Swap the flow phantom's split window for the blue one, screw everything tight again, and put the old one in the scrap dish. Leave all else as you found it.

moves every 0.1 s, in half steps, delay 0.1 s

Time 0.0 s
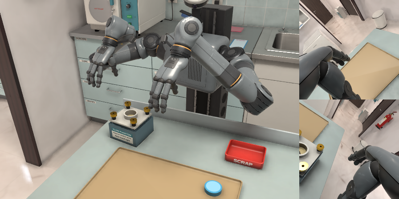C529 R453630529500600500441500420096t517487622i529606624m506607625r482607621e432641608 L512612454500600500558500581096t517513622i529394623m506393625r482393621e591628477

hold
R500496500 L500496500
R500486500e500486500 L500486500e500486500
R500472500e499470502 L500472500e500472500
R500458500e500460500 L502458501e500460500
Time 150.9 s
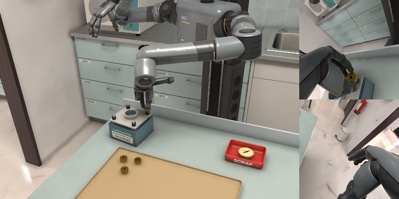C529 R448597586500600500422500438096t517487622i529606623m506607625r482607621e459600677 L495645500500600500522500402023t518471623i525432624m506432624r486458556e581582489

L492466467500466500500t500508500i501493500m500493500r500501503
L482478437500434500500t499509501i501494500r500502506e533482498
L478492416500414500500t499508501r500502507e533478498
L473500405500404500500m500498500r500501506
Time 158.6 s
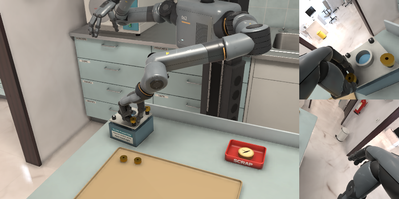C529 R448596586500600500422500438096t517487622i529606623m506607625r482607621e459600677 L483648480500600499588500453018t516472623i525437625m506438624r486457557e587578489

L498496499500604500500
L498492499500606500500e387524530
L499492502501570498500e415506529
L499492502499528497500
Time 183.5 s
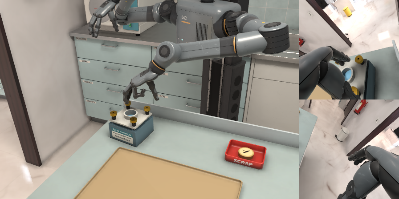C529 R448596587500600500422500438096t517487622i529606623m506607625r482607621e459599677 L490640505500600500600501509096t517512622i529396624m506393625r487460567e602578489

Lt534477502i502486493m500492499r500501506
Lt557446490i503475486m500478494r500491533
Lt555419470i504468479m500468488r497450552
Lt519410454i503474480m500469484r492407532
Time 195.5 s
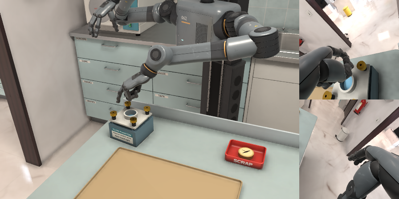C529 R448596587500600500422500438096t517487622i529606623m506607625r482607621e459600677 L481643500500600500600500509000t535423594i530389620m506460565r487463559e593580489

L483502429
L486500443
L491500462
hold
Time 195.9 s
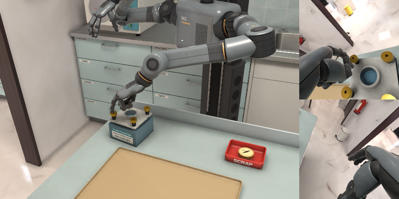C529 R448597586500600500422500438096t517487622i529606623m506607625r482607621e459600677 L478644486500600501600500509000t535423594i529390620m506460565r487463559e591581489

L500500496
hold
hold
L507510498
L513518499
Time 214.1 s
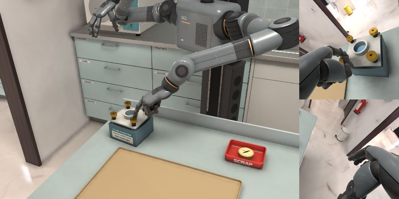C529 R448597587500600500422500438096t517487622i529606623m506607625r482607621e460600677 L502647482500600500600500508000t535423594i530386619m506460565r487463559e612575492

R499500491 L482504443i500504501
R498502488 L463506464
L456504498
R496502505 L457500526i501493498
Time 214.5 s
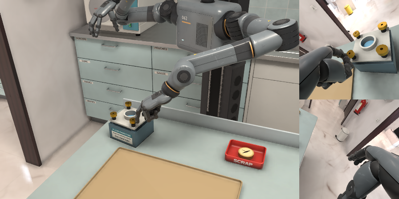C529 R448596586499600500422500437096t517487622i529606623m506607625r482607621e459600677 L500648473499600501600500509000t535423594i529397622m506460565r487463559e609576491

R498500510 L472498549
R498498510 L492498559i501493498
R501498509 L519496549i500499500
R503498503 L538498524i500501500
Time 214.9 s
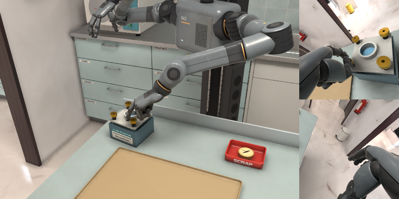C529 R447597586500600500422500438096t517487622i529606623m506607625r482607621e459600677 L494648480500600500599500510000t535423594i530388620m506460565r487463559e605578490

R504498495 L543500494i500501501
L536502474i500502501
L515502463
R498502499 L498500456
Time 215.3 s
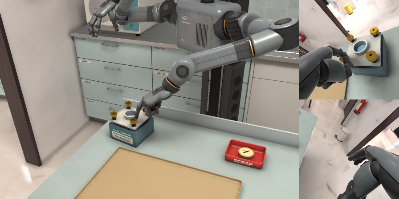C529 R448596587500600500422500438096t517487622i529606623m506607625r482607621e460600677 L503648481500600500600500509000t535423594i530389620m506460565r487463559e612576492

L477500461
L459500477e459502490
R498500499 L454502501i500495498e459506490
L457502526i501492497e471508493
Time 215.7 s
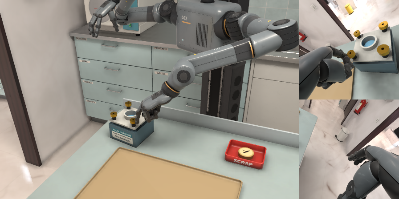C529 R448596586499600500422500437096t517487622i529606623m506607625r482607621e459600677 L500648473500600500600500510000t535423594i529396623m506460565r487463559e609576491

L476500544i501494498
R500500506 L494498558i501493497
L519498544
L537498521i500501500
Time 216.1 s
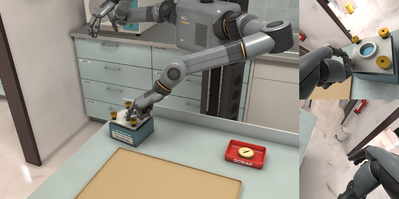C529 R447597586500600500422500438096t517487622i529606623m506607625r482607621e459599677 L495648480500600500599500510000t535423594i530388620m506460565r487463559e605577490

L541500495i500502501
L536502475i500503501
R499500497 L517502464i500502501
L499500454
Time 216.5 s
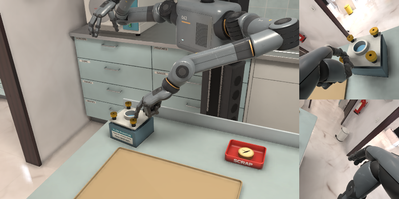C529 R448596587500600500422500438096t517487622i529606623m506607625r482607621e460599677 L503648480500600500600500508000t535423594i530390620m506460565r487463559e612575492

L477500461i500499500
R499502497 L459502477
L454502503
L457502526
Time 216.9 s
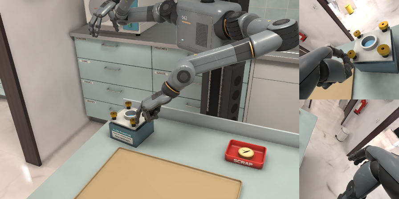C529 R448596586500600500422500437096t517487622i529606623m506607625r482607621e459599677 L500648473499600500600500510000t535423594i529396623m506460565r487463559e609576491

R496500505 L473500545i501494498
L494498558i501493498
L521498545i500498499
L539498522i500500499
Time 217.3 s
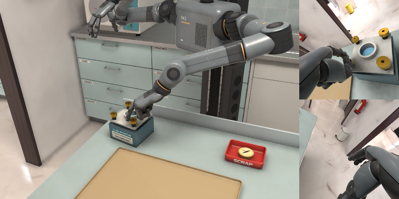C529 R447597587500600500422500438096t517487622i529606623m506607625r482607621e460599677 L495648482500600500600500510000t535423594i530388620m506460565r487463559e607577490

L543502494i500502501e532482511
L534502475i500502501
R499502497 L517500464i500502501
L499500454
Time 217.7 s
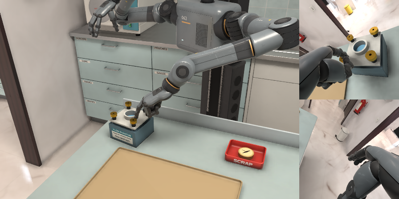C529 R448596587500600500422500438096t517487622i529606623m506607625r482607621e460600677 L502648481500600500600500509000t535423594i530388620m506460565r487463559e612575492

L478502459
L459502477
L454502503
L457500526
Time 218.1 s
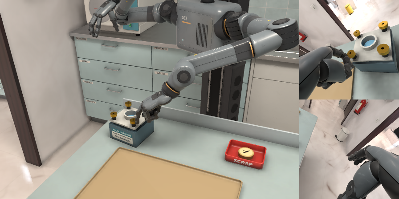C529 R448596586499600500422500437096t517487622i529606623m506607625r482607621e459600677 L500648473499600500600501509000t535423594i529396622m506460565r487463559e609576491

R496500505 L473500545i501493498
R499498508 L494500558i501493497
L521498545i500498499
L537498521i500501500
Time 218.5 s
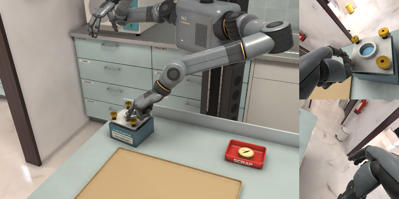C529 R447597587500600500422500438096t517487622i529606623m506607625r482607621e460600677 L495648482500600500600500510000t535423594i530388620m506460565r487463559e607577490

R504500495 L541500495i500502501
L534502475i500503501
L517502464i500502501
R498500499 L501500455
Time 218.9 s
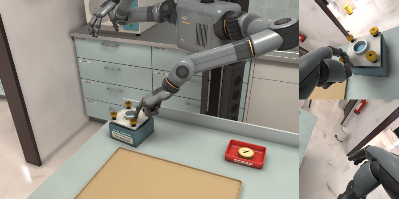C529 R448596587500600500422500438096t517487622i529606623m506607625r482607621e460600677 L502648481499600500600501509000t535423594i530388620m506460565r487463559e612575492

L478500459i500499500
L464502473i500497499e465506490
L468504489e471502493
hold
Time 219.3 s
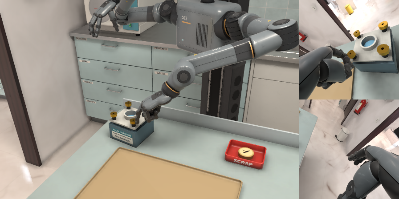C529 R448596586499600500422500438096t517487622i529606623m506607625r482607621e459600677 L500648473499600500600501509000t535423594i529395622m506460565r487463559e609576491

R498500506 Li501495498
hold
Li501495498
L496500500
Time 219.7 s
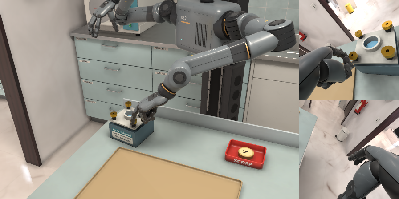C529 R448596586500600500422500438096t517487622i529606623m506607625r482607621e459599677 L498648473500600500600500510000t535423594i529391621m506460565r487463559e607576490

L489498500i500496499
L482494502
L479490505i500501500
L487478510i500503501
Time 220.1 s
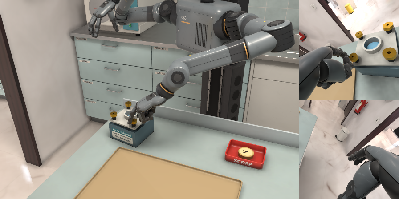C529 R448596587500600500422500438096t517487622i529606623m506607625r482607621e459599677 L496648473500600500600500509000t535423594i530386619m506460565r487463559e605576490

L503470520i500503501
L528478537
L551492555
L559500558
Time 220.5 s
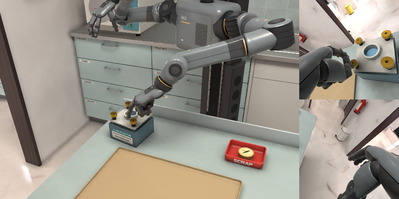C529 R447597587500600500422500438096t517487622i529606623m506607625r482607621e460599677 L497643478500600500600500509000t535423594i530389620m506460565r487463559e607575491

L553502551
L542502540
L531502531
L517502517
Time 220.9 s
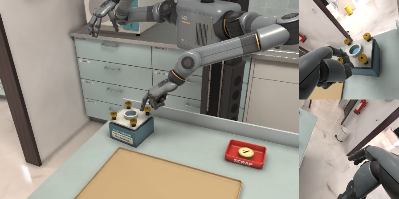C529 R448596587500600500422500438096t517487622i529606623m506607625r482607621e459599677 L508643489499600500600501510000t535423594i530390621m506460565r487463559e619572495

hold
L502500501
L500500500
L500502500
L507510498
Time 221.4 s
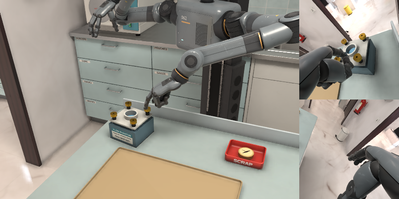C529 R448596586500600500422500438096t517487622i529606623m506607625r482607621e459599677 L510643491500600500600500509000t535423594i530390621m506460565r487463559e621571496

L514518497
L516520502
L512516507
L496508509
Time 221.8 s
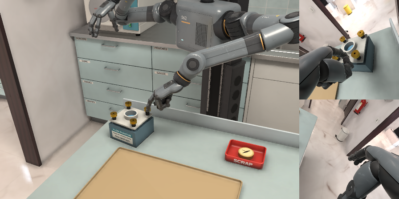C529 R448596587500600500422500438096t517487622i529606623m506607625r482607621e459599677 L513647491500600500600500509000t535423594i530390621m506460565r487463559e622572496

L479502509
L470500516
L468500526
L483500538
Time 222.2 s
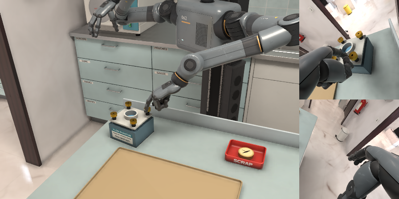C529 R448596586500600500422500438096t517487622i529606623m506607625r482607621e459599677 L509648493500600500600500510000t535423594i530390621m506460565r487463559e619573495

L501500546
L525498536i500501500
L539498520
L540500497
